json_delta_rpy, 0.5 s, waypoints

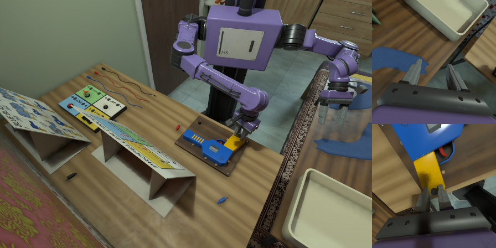R 527 59 57, 0 0 -100, -63 -78 0, 23. L 441 402 134, 61 9 -79, 15 -99 0, 61. Base. Camera 1034 -81 707, -62 -12 -78, -20 98 1

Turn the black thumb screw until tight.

{"right": {"position": {"x": -0.1, "y": 0.0, "z": 0.2}, "rotation": {"roll": 0.1, "pitch": 0.0, "yaw": 69.6}}, "left": {"position": {"x": -0.1, "y": -0.2, "z": 0.1}}, "base": {"forward": -0.4, "left": 0.0, "turn_left": 0.0}}
